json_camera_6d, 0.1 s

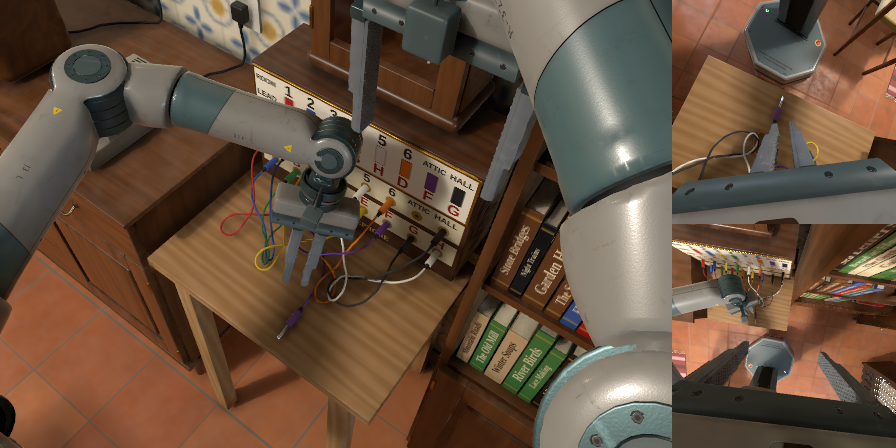R 82 -70 521, -3 61 79, 80 49 -35, 128. L -66 85 960, -25 74 62, -97 -22 -13, 20. Base. Camera 917, 3 -61 -79
{"right": {"position": [0.082, -0.070, 0.521], "rotation": [0.598, -0.622, 0.505, 0.801, 0.486, -0.350], "gripper": 0.128}, "left": {"position": [-0.066, 0.085, 0.960], "rotation": [-0.036, 0.633, -0.773, -0.968, -0.215, -0.131], "gripper": 0.020}, "base": [0.000, 0.000, 0.000]}

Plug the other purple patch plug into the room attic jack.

{"right": {"position": [0.082, -0.069, 0.521], "rotation": [0.598, -0.622, 0.505, 0.801, 0.485, -0.351], "gripper": 0.128}, "left": {"position": [-0.068, 0.119, 0.970], "rotation": [-0.379, 0.386, -0.841, -0.886, -0.414, 0.209], "gripper": 0.020}, "base": [0.000, 0.000, 0.000]}
